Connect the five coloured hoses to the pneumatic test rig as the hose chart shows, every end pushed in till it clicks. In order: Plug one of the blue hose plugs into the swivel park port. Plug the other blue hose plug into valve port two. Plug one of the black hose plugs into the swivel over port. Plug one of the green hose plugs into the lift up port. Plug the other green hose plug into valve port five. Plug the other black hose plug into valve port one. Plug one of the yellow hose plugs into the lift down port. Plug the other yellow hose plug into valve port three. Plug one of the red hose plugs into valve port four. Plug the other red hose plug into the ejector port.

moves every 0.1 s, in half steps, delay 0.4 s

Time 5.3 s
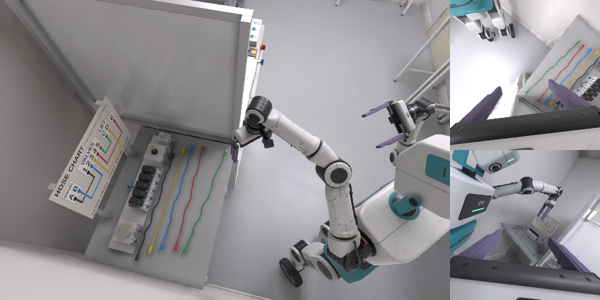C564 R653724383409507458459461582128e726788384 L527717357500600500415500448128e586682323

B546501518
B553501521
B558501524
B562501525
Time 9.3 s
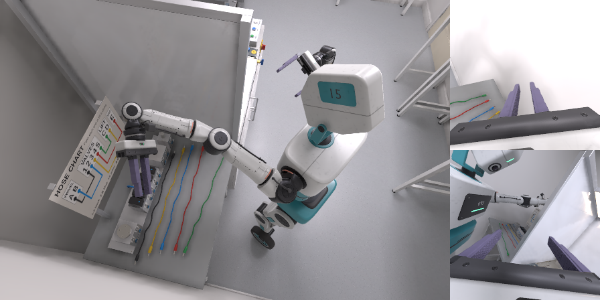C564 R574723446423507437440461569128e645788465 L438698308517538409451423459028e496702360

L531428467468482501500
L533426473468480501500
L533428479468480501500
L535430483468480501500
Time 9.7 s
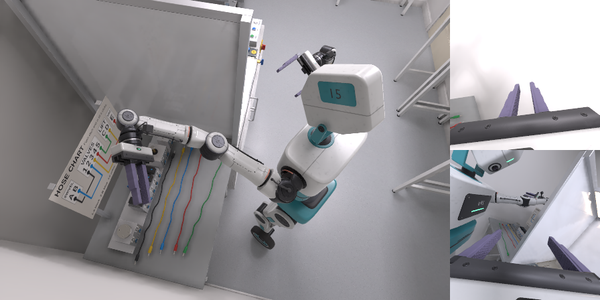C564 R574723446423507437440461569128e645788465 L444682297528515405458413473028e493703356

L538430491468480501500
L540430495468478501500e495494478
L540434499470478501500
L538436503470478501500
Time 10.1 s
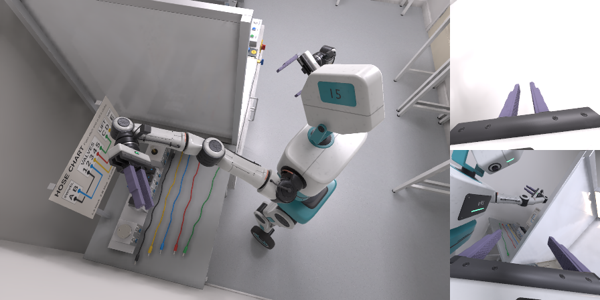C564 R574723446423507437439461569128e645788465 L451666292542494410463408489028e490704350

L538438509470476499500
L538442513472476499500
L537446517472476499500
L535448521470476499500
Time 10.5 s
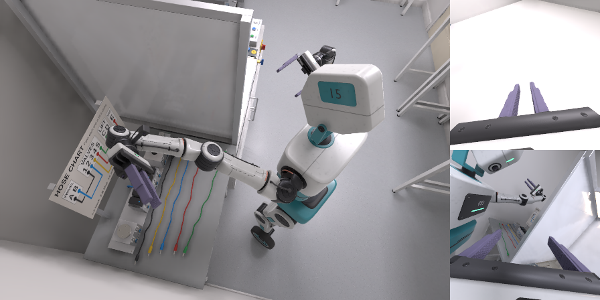C564 R574723446423507437440461569128e645788465 L460651291556475421464407505028e489703345

L533452525470476499500
L531456529472476499500
L529458533474474497500
L527462535474474497500
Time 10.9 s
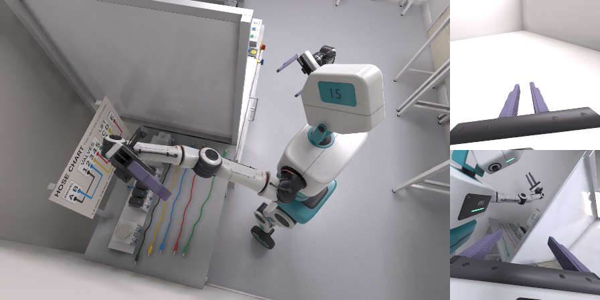C564 R574723446423507437440461569128e645788465 L468638294569459441462409518028e487702339

L523466535474474497500
L519470537474472497500
L515474539474472497500
L512478542476472497500
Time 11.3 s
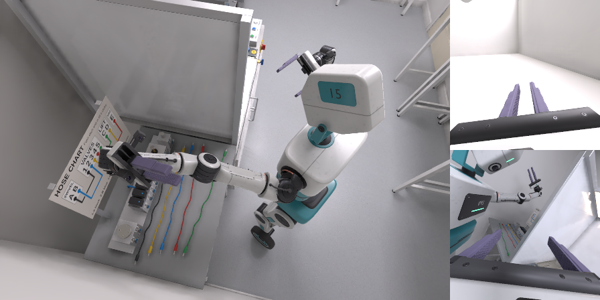C564 R574723446423507437439461569128e645788465 L475628300578448465457415529028e486703334

L508482542476472497500
L506486544476472497500
L502492542476472497500
L496496542476472497500
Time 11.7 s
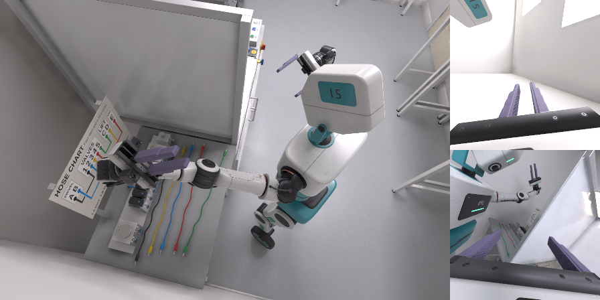C564 R574723446423507437439461569128e645788465 L480622309581443492449422536028e486703329

L491498540478470497500
L489502540478470497500
L485506541478470497500
L479510539478470497500
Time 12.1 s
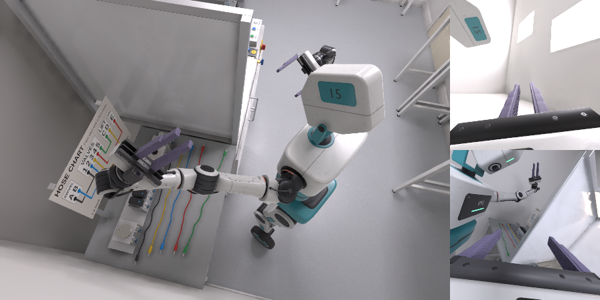C564 R574723446423507437439461569128e645788465 L481620318579442520439430537028e485703324

L475514535478470497500
L473516533478470497500
L471520531480470497500
L467524529480470497500
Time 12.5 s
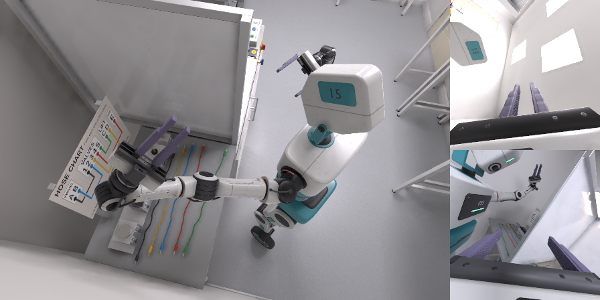C564 R574723446423507437439461569128e645788465 L478620327570446547430437533028e486703318

L463528525478470497500e501502484
L463530521478470499500e503500484
L461534519478470499500e503504480
L461534515480472499500
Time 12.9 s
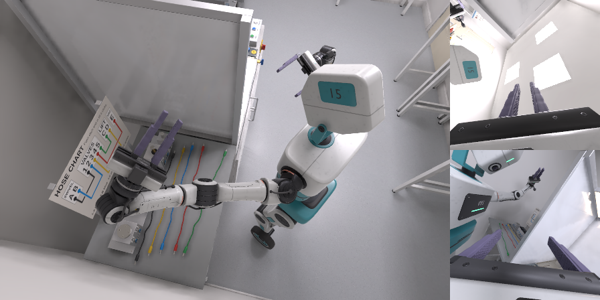C564 R574723446423507437440461569128e645788465 L472624335555454570421444526028e486704313

L474522507488482500500
hold
hold
hold
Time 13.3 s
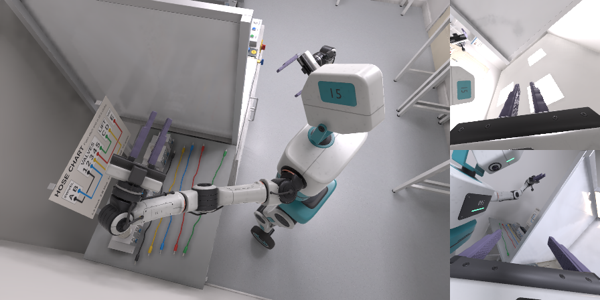C564 R574724446423507437440461569128e645788465 L463631340537467587416449516028e486705309

L480518507490486498500
L458538512480474497500
L452548508478472499500
L452550502478472499500
L452552498476470499500
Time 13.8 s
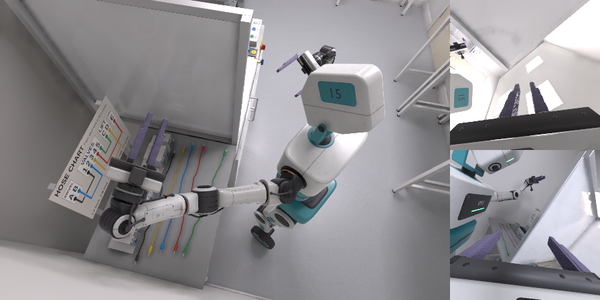C564 R574723446423507437439461569128e645788465 L461633340532470590415449514028e486705307

L452554496474472501500
L452556492474472501500
L454558488474472501500
L453562484474474499500
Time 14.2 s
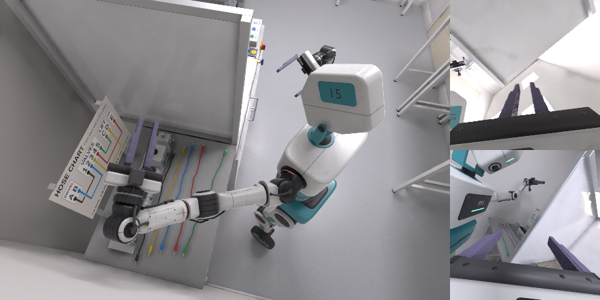C564 R574723446423507437439461569128e645788465 L451643342513485598413451504028e486708303

L455562482474476499500
L457564480472476501500
L459566477470476501500
L463566473470478501500
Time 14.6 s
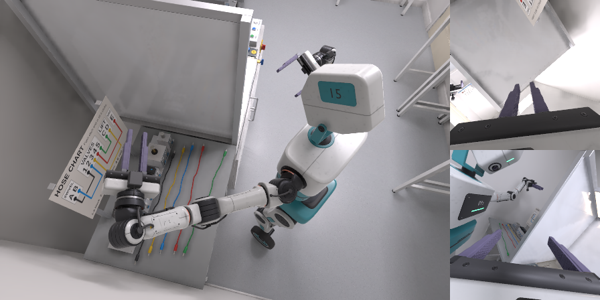C564 R574723446423507437439461569128e645788465 L440655340491504599413451494028e487711299

L465566471470480499500
L467568469468480499500e511514472
L469570469468480499500e511516468
L475570467468482501500
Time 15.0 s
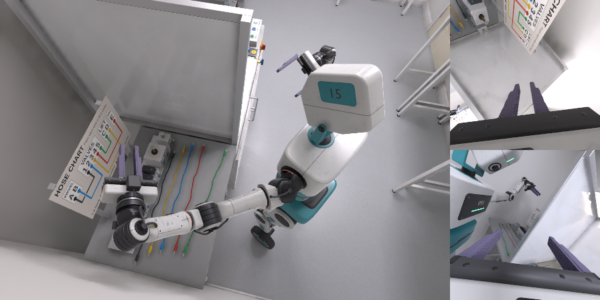C564 R574723446423507437439461569128e645788465 L431670336473525593415448489028e487714295

L479570467466484501500
L485570465466486499500
L489572464466488497500
L493574462466488497500
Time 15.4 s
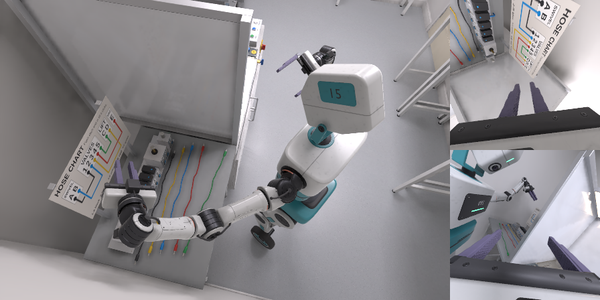C564 R574723446423507437439461569128e645788465 L423685329459545579417446488028e489717289

L497572464466488497500
L501574466464490495500
L501576466464492495500
L501578468464494493500
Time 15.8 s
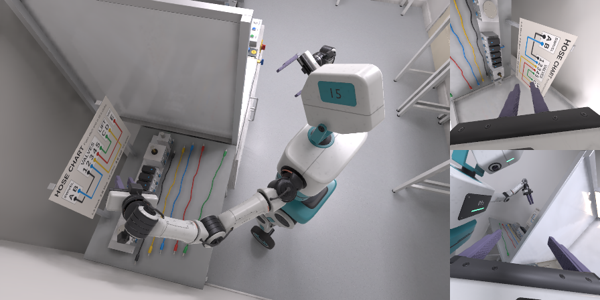C564 R574723446423507437439461569128e645788465 L419701321451563560418443494028e491722285

L501580470466496491500
L501584472466496491500
L501588472466496489500
L501592474466498487500
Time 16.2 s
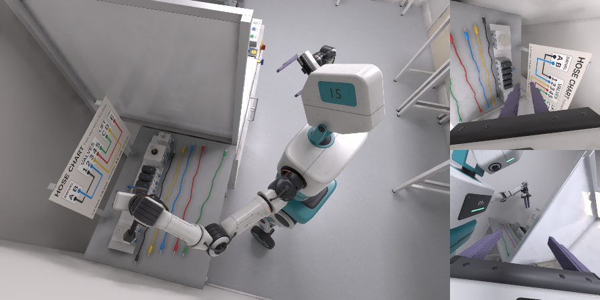C564 R574723446423507437439461569128e645788465 L419717314448578536417444502028e494727278

L501598476466500487500
L505602476467498485500
L511604476471498483500
L517604473475498481500
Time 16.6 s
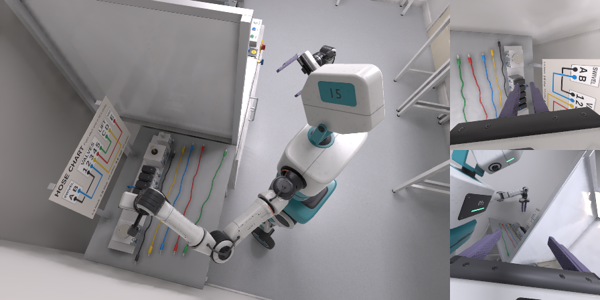C564 R574723446423507437439461569128e645788465 L419736307453587512414452514028e498729273

L523602473477498483500
L531598471481496483500
L537592471485496483500
L537582473487496482500
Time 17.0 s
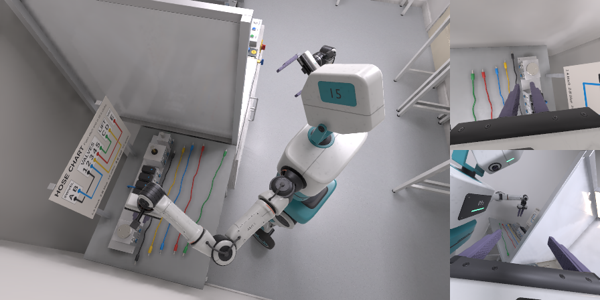C564 R574723446423507437439461569128e645788465 L420759302463592488409466523028e500731271

L535568475489494486500
L527548481494496490500
L520530487496498492500
L510514494
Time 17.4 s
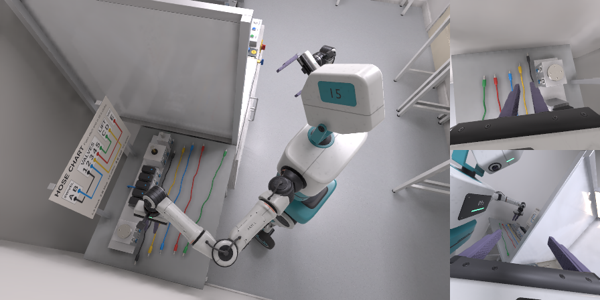C564 R574723446423507437439461569128e645788465 L426781295476593474405482525028e502731269

L504504498
hold
hold
L500504492
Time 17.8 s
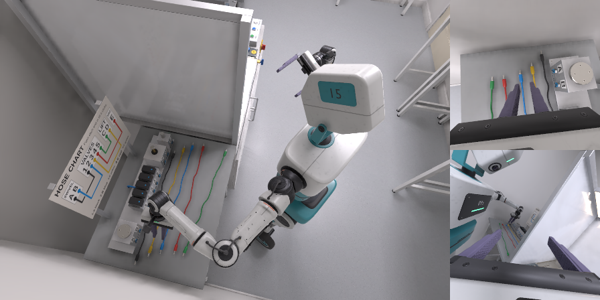C564 R574723446423507437439461569128e645788465 L432792291484593467403492523028e503730268

L499508482500498500500
L501516472
L499526466
L499542472500498500500
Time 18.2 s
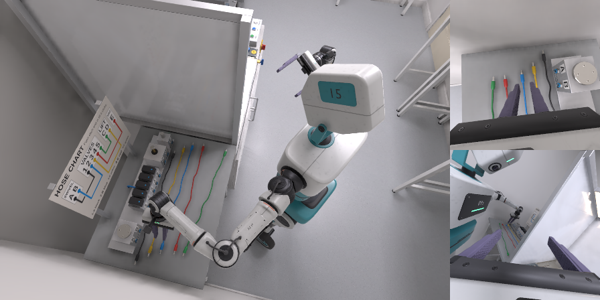C564 R574723446423507437440461569128e645788465 L433793290485593467403492523028e503730268

L497554482
L496552494
L496544498
L498532500
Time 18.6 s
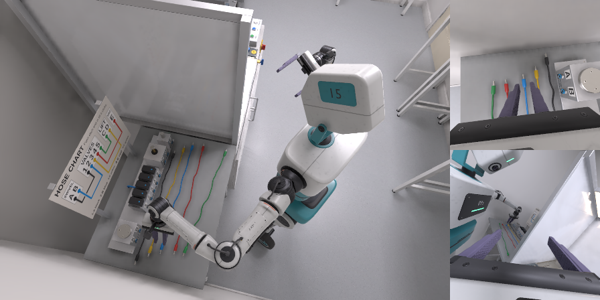C564 R574723446423507437439461569128e645788465 L433796285485593467403492522028e505729266

L498520502
L500510500
hold
hold
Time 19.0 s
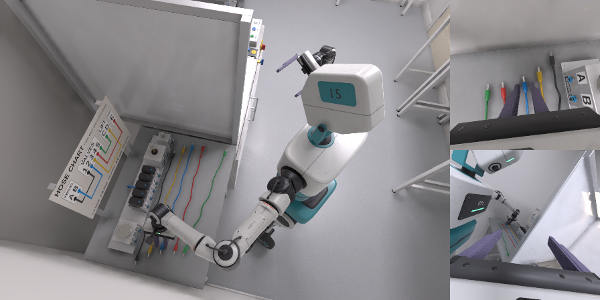C564 R574723446423507437439461569128e645788465 L432808282486593466402493521028e504730267

L500504500500500500472
hold
hold
hold
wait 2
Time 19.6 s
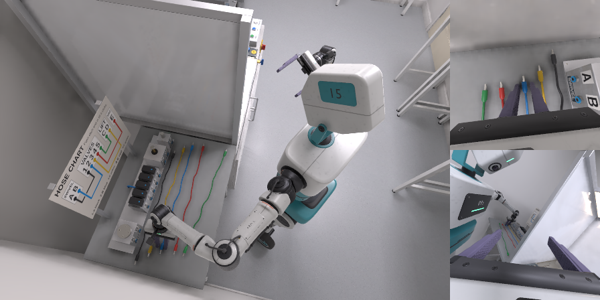C564 R574723446423507437440461569128e645788465 L432810282485593467403492521028e504730267

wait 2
L498492500502502500500
L498480498502506500500
L498472500500516500500
L498470504500526498500
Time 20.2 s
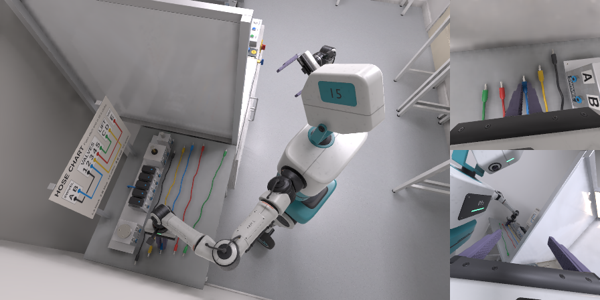C564 R574723446423507437440461569128e645788465 L432810283486593466403493521012e504730267

L496470504500532498500
L494472506500534498500e516494487
L494472506500534498500e516498487
L494476506498534498500
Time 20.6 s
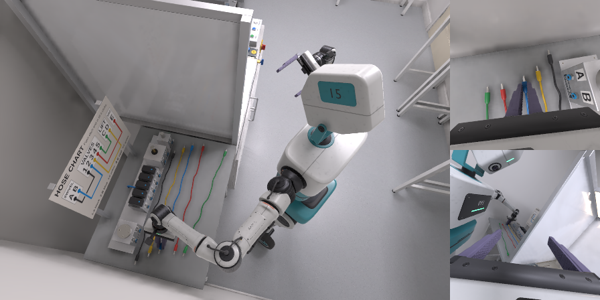C564 R574723446423507437439461569128e645788465 L431806283483593468405493530012e505729266

L494480508498534500500
L494484510500536500500
L494486510500536498500
L492488510500534498500
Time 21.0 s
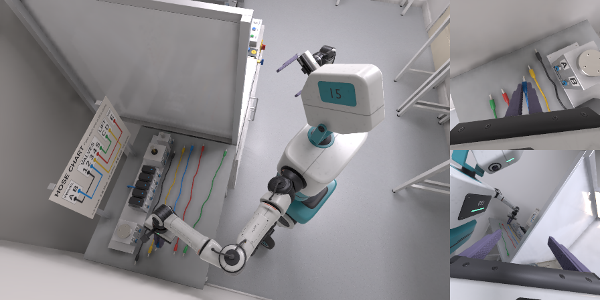C564 R574723446423507437439461569128e645788465 L430799284477594473416494553012e509727263

L492490510498534500500
L494490512498536500500
L494494512500536500500
L494496510500534500500
